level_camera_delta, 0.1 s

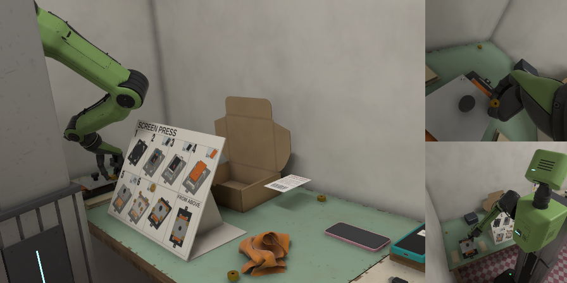R -403 476 1456, 0 100 -1, 67 0 74, 20, tips 18 30 124, 24 64 125, 6 66 125, -10 42 57. Base. Camera 528, -3 26 97, 99 10 0

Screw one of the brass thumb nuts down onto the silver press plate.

R501500500493436502502t499500500i500501500m500501500r500500500 B500500500
